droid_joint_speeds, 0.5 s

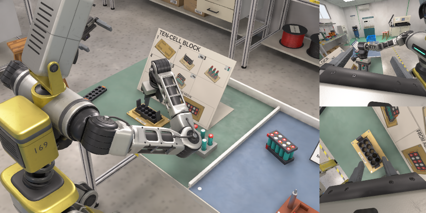R joints 60 26 -52 106 -111 99 -3, 447 -51 110, 13 31 -94, 93 -38 0, 52. L joints 39 39 3 123 -58 75 -41, 338 126 371, 3 -100 -7, -94 0 -33, 110. Torso joints 348. Base. Camera -387 -854 996, 58 53 -62, 68 -74 0

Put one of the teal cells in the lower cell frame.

[-0.06, 0.16, 0.02, 0.20, -0.16, 0.04, 0.69, 0.59, 0.00, 0.00, 0.00, 0.00, 0.00, 0.00, 0.00, 0.00, 0.001, 0.000, 0.000, 0.000]
